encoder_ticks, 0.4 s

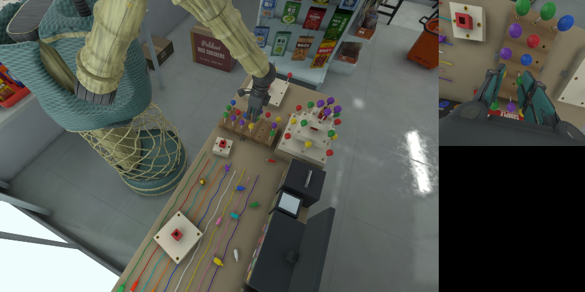R joints 148 13 5 113 -23 -37 48, 679 -258 967, 0 1 -100, 53 85 1, 35. Torso joints 603. Base. Camera 456 -845 1704, 6 51 -86, 100 -9 2
3729,2198,2110,3336,1791,1623,2591,35,603,0,0,2048

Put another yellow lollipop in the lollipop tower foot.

3728,2211,2088,3342,1774,1633,2580,35,603,0,0,2048
